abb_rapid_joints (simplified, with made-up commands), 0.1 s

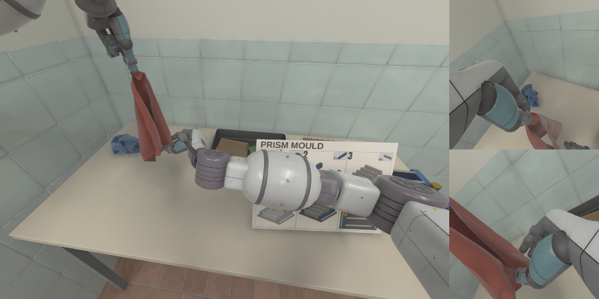R joints 89 23 -83 115 2 -59 147, 685 243 201, 25 89 -38, 96 -28 0, 32, tips 21 32 153, 29 84 154, 6 84 154. L joints 134 58 -82 112 70 -109 100, 697 315 456, 13 -11 -99, -62 -78 0, 0, tips 22 -45 154, 26 -64 155, 9 -56 78. Torso joints 461. Base. Head 6 40. Camera 211 8 589, 76 7 -64, 10 -100 0
T_ROB_R: MoveAbsJ [89.2,23.5,-83.0,115.4,2.3,-58.8,146.8], v10, fine, tool0;
T_ROB_R: g_MoveTo 32.4;
T_ROB_R: Set_thumb [21.4,31.6,153.5];
T_ROB_R: Set_index [29.4,84.3,154.5];
T_ROB_R: Set_middle [5.9,84.3,154.5];
T_ROB_L: MoveAbsJ [134.4,57.9,-81.9,112.4,69.6,-108.6,100.3], v10, fine, tool0;
T_ROB_L: g_MoveTo 0.0;
T_ROB_L: Set_thumb [22.5,-44.6,153.7];
T_ROB_L: Set_index [25.9,-63.7,154.9];
T_ROB_L: Set_middle [8.7,-56.3,78.2];
Set_torso [460.7];
Set_base [0.0,0.0,0.0];
Set_head [5.6,40.1];

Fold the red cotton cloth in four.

T_ROB_R: MoveAbsJ [89.1,23.3,-83.0,115.1,2.3,-58.7,146.7], v20, fine, tool0;
T_ROB_R: g_MoveTo 22.1;
T_ROB_R: Set_thumb [21.3,36.8,153.4];
T_ROB_R: Set_index [29.4,79.7,154.5];
T_ROB_R: Set_middle [5.9,79.7,154.4];
T_ROB_L: Set_thumb [24.5,-73.3,142.6];
T_ROB_L: Set_index [30.1,-35.8,141.9];
T_ROB_L: Set_middle [8.7,-56.4,78.2];
Set_base [0.1,0.0,0.0];
